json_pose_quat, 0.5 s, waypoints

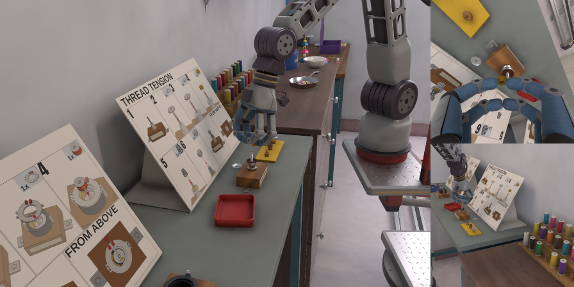R 754 315 98, 28 21 -94, -60 80 1, 12, tips 19 -14 131, 18 14 131, -18 8 129, -18 -8 129. Base. Camera 729 1150 484, 12 -90 -41, -99 -10 -7
{"arm": {"position": [0.754, 0.315, 0.098], "rotation": [0.166, -0.309, 0.935, 0.058], "gripper": 0.012, "thumb": [0.019, -0.014, 0.131], "index": [0.018, 0.014, 0.131], "middle": [-0.018, 0.008, 0.129], "ring": [-0.018, -0.008, 0.129]}, "base": [0.000, 0.000, 0.000]}

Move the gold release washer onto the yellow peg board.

{"arm": {"position": [0.725, 0.227, 0.069], "rotation": [0.160, -0.283, 0.945, 0.049], "gripper": 0.000, "thumb": [0.019, -0.011, 0.130], "index": [0.018, 0.009, 0.129]}}
